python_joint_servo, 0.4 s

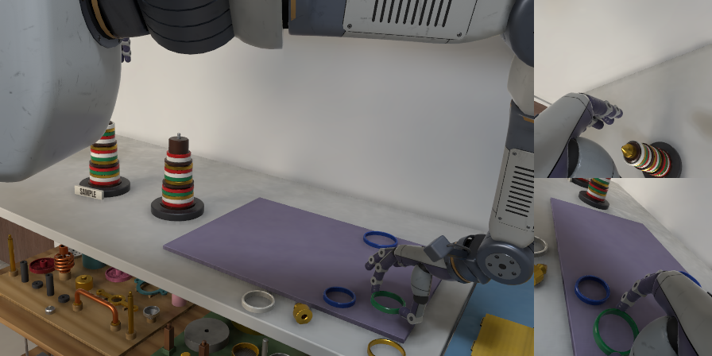R joints -44 96 -27 85 33 46 44, 302 -502 36, 7 32 -94, 85 48 22, 76, tips 15 14 109, 21 77 125, 4 131 118, -15 128 112, -33 115 94. L joints 83 31 -72 94 53 -85 58, 640 108 338, 0 0 -100, -100 0 0, 96, tips 15 12 123, 21 -106 124, 4 -106 125, -13 -107 122, -28 -104 102. Torso joints 802. Base. Camera -427 -375 468, 94 11 -32, 14 -99 7
right.servo_j([-0.776, 1.681, -0.470, 1.489, 0.572, 0.804, 0.771])
right.gripper.move(0.076)
right.move_thumb(0.015, 0.014, 0.109)
right.move_index(0.021, 0.077, 0.125)
right.move_middle(0.004, 0.131, 0.118)
right.move_ring(-0.015, 0.128, 0.112)
right.move_little(-0.033, 0.115, 0.094)
left.servo_j([1.454, 0.549, -1.260, 1.641, 0.929, -1.491, 1.017])
left.gripper.move(0.096)
left.move_thumb(0.015, 0.012, 0.123)
left.move_index(0.021, -0.106, 0.124)
left.move_middle(0.004, -0.106, 0.125)
left.move_ring(-0.013, -0.107, 0.122)
left.move_little(-0.028, -0.104, 0.102)
torso.move(0.802)
base.move(0.000, 0.000, 0.000)

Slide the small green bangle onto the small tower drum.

right.servo_j([-0.596, 1.855, -0.657, 1.873, 0.837, 0.635, 0.502])
right.gripper.move(0.061)
right.move_thumb(0.016, 0.015, 0.108)
right.move_index(0.020, 0.069, 0.124)
right.move_middle(0.004, 0.131, 0.119)
right.move_little(-0.034, 0.115, 0.094)
left.servo_j([1.454, 0.548, -1.260, 1.640, 0.929, -1.492, 1.017])
